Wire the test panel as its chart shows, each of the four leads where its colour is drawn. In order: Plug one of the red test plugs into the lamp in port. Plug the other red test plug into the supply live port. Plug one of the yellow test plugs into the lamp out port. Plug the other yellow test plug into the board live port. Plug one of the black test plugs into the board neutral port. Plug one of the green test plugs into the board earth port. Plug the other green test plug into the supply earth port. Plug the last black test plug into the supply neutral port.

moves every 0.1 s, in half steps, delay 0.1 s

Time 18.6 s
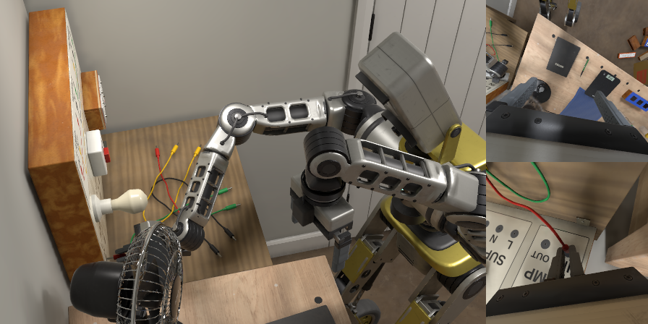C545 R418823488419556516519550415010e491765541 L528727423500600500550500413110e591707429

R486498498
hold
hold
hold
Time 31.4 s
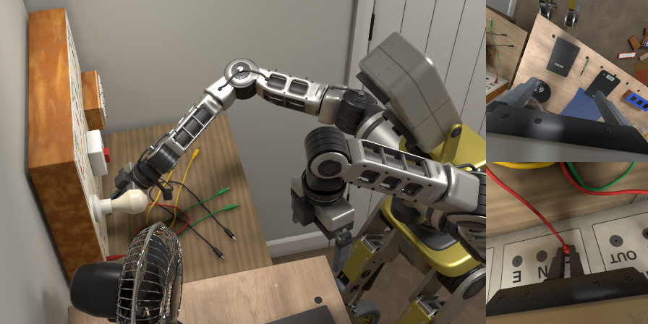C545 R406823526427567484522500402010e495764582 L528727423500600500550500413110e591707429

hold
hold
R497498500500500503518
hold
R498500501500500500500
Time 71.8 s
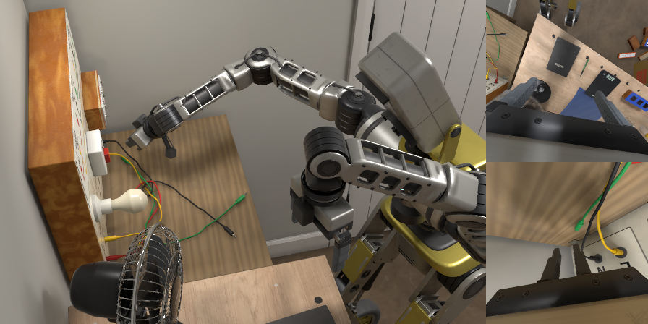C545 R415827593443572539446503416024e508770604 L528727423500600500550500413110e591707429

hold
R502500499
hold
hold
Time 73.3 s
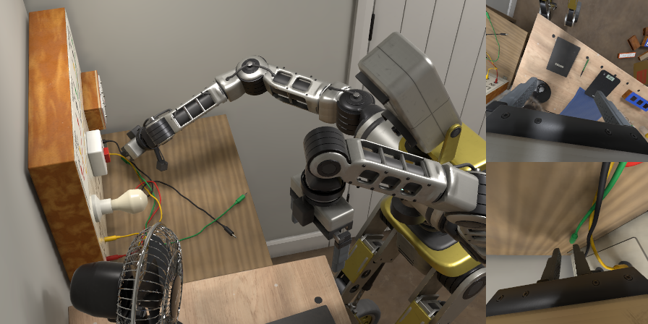C545 R409835591445573541441500419024e502773596 L528727423500600500550500413110e591707429

R489514488
R494520495
R497520500
R498516501
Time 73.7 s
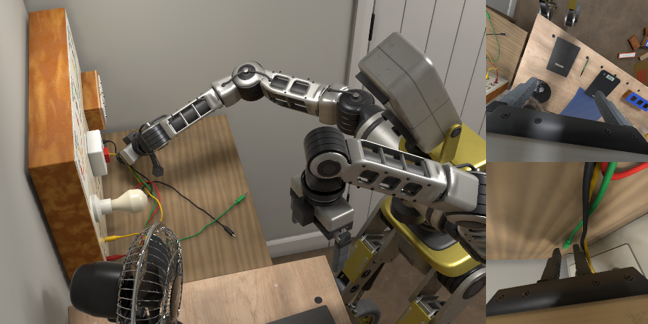C545 R407838588445573541441500420024e500774593 L528727423500600500550500413110e591707429

hold
hold
hold
R500500500499500498476
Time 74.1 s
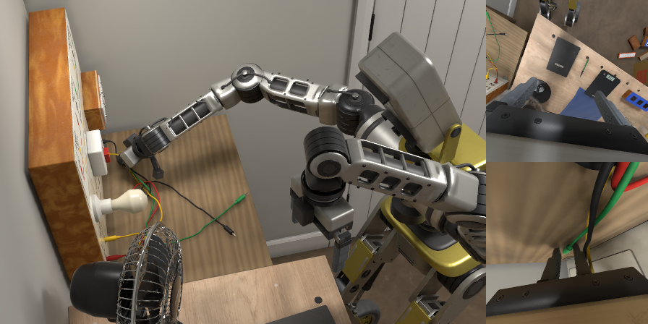C545 R407840588445573541441500419024e500775592 L528727423500600500550500413110e591707429

hold
hold
hold
hold
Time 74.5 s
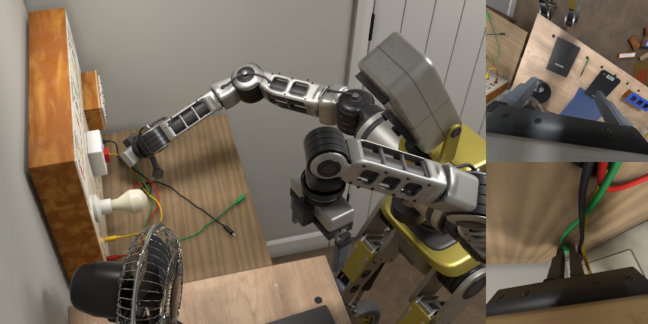C545 R407840588445573540441500419010e500775592 L528727423500600500550500413110e591707429

hold
R504498505
R508494511
R513486520503498500500
R513480527504494499500
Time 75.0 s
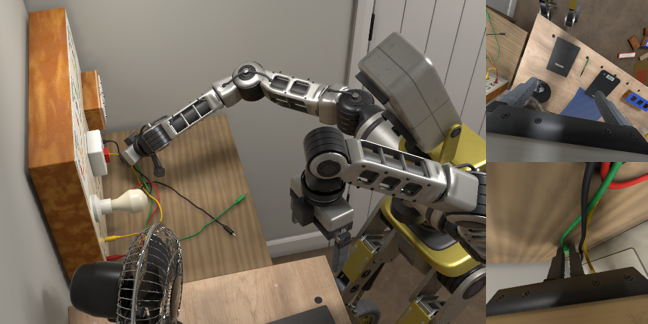C545 R408839590445573540441500419010e501775593 L528727423500600500550500413110e591707429

R508476527508486497500
R503476523512478496500
R497476522515472496500
R494474522518470497500
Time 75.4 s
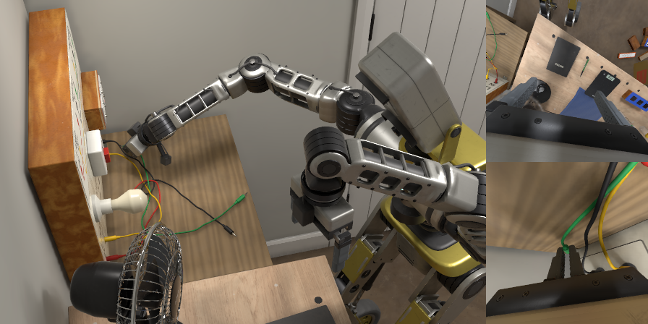C545 R410834595442572538452508413010e505773600 L528727423500600500550500413110e591707429

R492474519519468495500
R492476519519468498500
R493476518518468501500
R493474518520468500500
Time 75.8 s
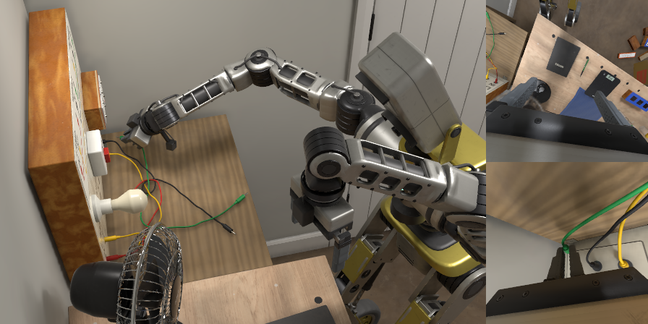C545 R408828599435568533474521406010e509771604 L528727423500600500550500413110e591707429

R488476514520468500500
R483478508518468501500
R481476505520468503500e506492508
R480476500520468503500e501492504
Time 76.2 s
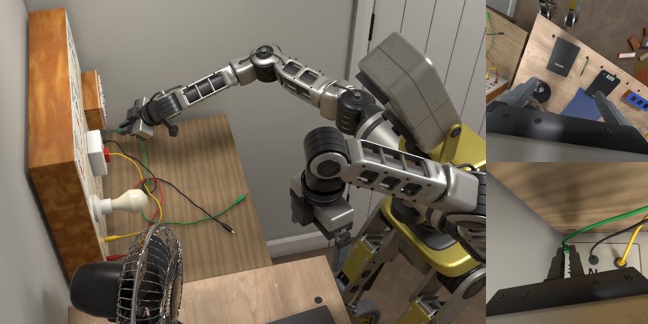C545 R405823602427563526497535406010e512771608 L528727423500600500550500413110e591707429

R480478500518470504500
R480480500516472505500
R486484501514480505500
R490490500510488503500
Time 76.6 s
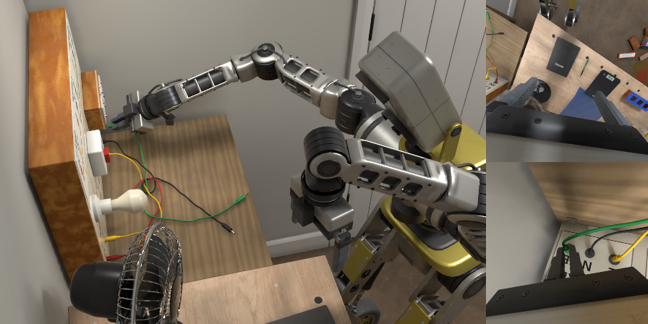C545 R401819602420558517516547413010e513770609 L528727423500600500550500413110e591706429

R494496499504494502500
hold
hold
hold
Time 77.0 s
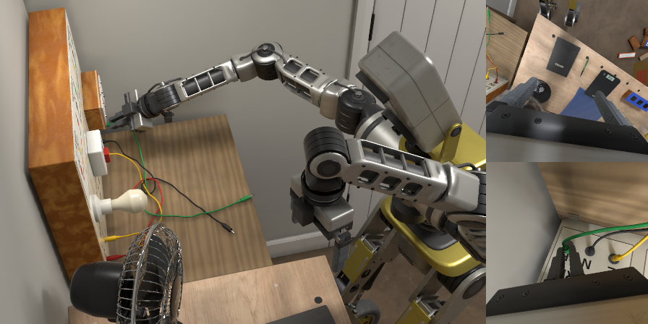C545 R400818602419557516518550415010e513769609 L528727423500600500550500413110e591706429

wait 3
R492512506
R483522511500498500500
R476526508
R476522505
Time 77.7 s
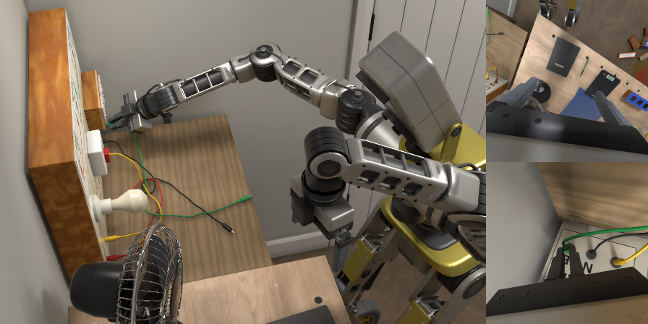C545 R398820603419557515519550415010e511770607 L528727423500600500550500413110e591706429

R478512501
R480504497
R479500496
R478500497
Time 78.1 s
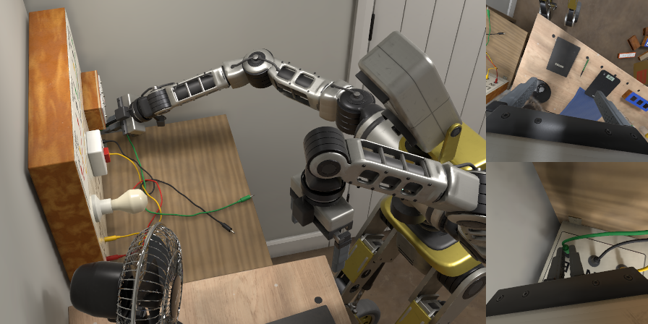C545 R393823603419557515519550415010e507771602 L528727423500600500550500413110e591706429

R475500497
R471500495
R465500494500500503500
R462500494
